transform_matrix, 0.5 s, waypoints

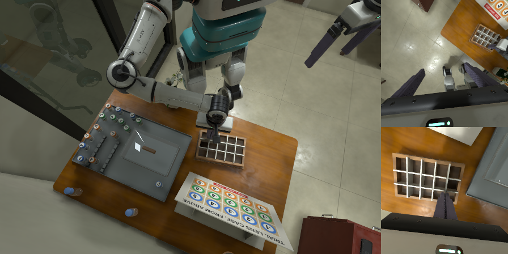R 426 -229 48, 1 -1 -100, -55 -84 0, 3. L 420 133 379, 0 0 -100, 0 -100 0, 128. Base. Camera 652 -419 852, -34 15 -93, 38 93 1
right matrix: 0.838 -0.546 0.009 0.426 -0.546 -0.838 -0.009 -0.229 0.012 0.002 -1.000 0.048; gripper: 0.003
left matrix: 1.000 0.001 0.000 0.420 0.001 -1.000 0.000 0.133 0.000 0.000 -1.000 0.379; gripper: 0.128
base: 0.000 0.000 0.000

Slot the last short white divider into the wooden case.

right matrix: 0.838 -0.545 0.009 0.427 -0.545 -0.838 -0.008 -0.229 0.012 0.002 -1.000 0.037; gripper: 0.017
